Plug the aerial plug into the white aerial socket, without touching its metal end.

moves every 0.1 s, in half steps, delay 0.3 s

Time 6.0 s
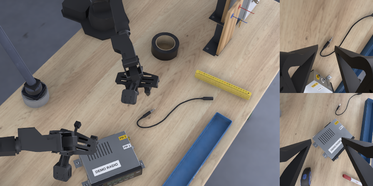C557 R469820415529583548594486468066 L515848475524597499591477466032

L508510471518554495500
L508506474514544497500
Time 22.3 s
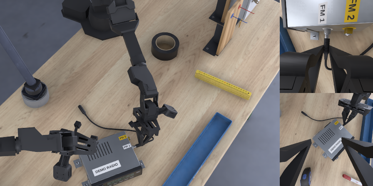C557 R469819415529583548594486468066 L514861433494585448462547580011

L328484458515526517500
L329484460510526515500
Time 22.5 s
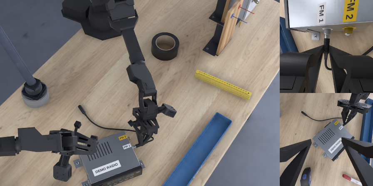C557 R469819415529583548594486468066 L514861433495584446462548579011

hold
hold
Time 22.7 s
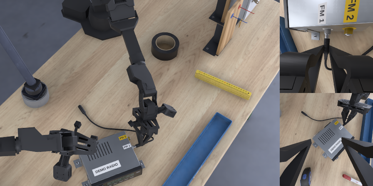C557 R469819415529583548594486468066 L514861433493587452460542582011

hold
hold
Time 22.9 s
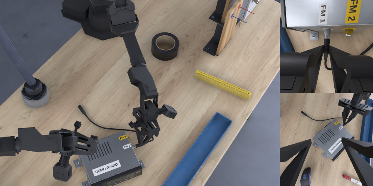C557 R469819415529583548594486468066 L514861433492589454460539583011

hold
L325462461485528505500
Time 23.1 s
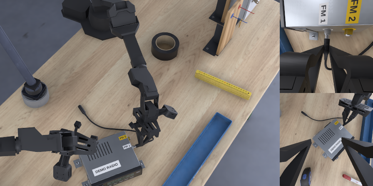C557 R469819415529583548594486468066 L514861433491589455460538583011

L321444460475530501500
L322444464467530497500
L322448467463528495500
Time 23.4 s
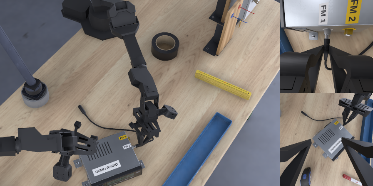C557 R469819415529583548594486468066 L514861433491589455460538583011

L325450467462528494500
L503466491493500499500
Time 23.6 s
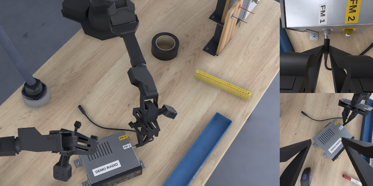C557 R469819415529583548594486468066 L514861433494586449462545581011

hold
L501468490507500504500
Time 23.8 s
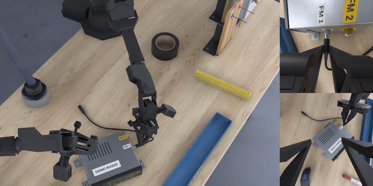C557 R469819415529583548594486468066 L514861433496583444463551578011

R504484501
hold
